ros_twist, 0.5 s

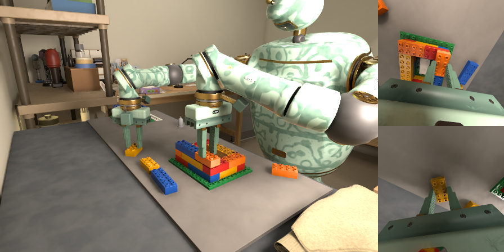R 634 -219 40, 0 1 -100, -71 71 1, 29. L 533 43 89, 0 0 -100, 100 3 0, 24. Base. Camera 867 460 323, -53 -79 -30, -83 55 0

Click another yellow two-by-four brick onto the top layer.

right_twist: {linear: {x: 0.000, y: 0.000, z: -0.001}, angular: {x: 0.00, y: 0.00, z: 0.00}}
right_gripper: {position: 0.000}
left_twist: {linear: {x: 0.001, y: 0.000, z: -0.018}, angular: {x: 0.00, y: 0.00, z: 0.00}}
left_gripper: {position: 0.000}
cmd_vel: {linear: {x: 0.000, y: 0.000}, angular: {z: 0.000}}
